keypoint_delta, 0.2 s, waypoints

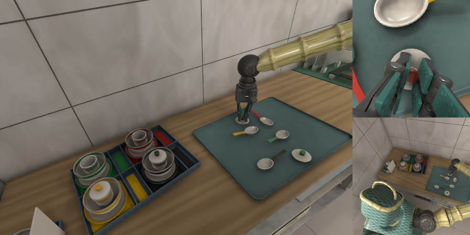R 246 520 672, 0 100 0, -97 0 23, 13. Base. Camera 559, -6 59 80, 99 11 0

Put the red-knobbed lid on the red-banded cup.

R500485501487500502513500496 B501500500
